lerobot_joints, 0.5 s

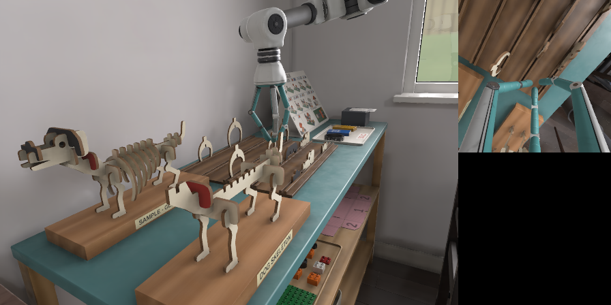R joints 77 78 -91 109 -97 80 56, 396 -369 127, -4 -1 -100, -91 41 3, 13, tips 0 -12 198, 15 9 198, -8 5 197. Torso joints 457. Base. Camera 471 459 342, 6 -95 -29, -100 -4 -5
{"j1.pos": 76.9, "j2.pos": 78.2, "j3.pos": -91.2, "j4.pos": 109.0, "j5.pos": -96.8, "j6.pos": 79.8, "j7.pos": 55.9, "grip.pos": 7, "thumb_x.pos": 0.0, "thumb_y.pos": -11.9, "thumb_z.pos": 197.8, "index_x.pos": 14.8, "index_y.pos": 8.9, "index_z.pos": 198.0, "middle_x.pos": -8.4, "middle_y.pos": 4.9, "middle_z.pos": 197.5, "t1.pos": 457.4, "forward.pos": 0.0, "left.pos": 0.0, "turn_left.pos": 0.0}

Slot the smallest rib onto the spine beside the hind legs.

{"j1.pos": 72.2, "j2.pos": 87.5, "j3.pos": -92.0, "j4.pos": 105.8, "j5.pos": -96.7, "j6.pos": 71.1, "j7.pos": 48.4, "grip.pos": 13, "thumb_x.pos": 0.0, "thumb_y.pos": -18.1, "thumb_z.pos": 199.3, "index_x.pos": 15.2, "index_y.pos": 9.3, "index_z.pos": 199.5, "middle_x.pos": -15.6, "middle_y.pos": 8.7, "middle_z.pos": 199.5, "t1.pos": 457.4, "forward.pos": 0.0, "left.pos": 0.1, "turn_left.pos": 0.0}
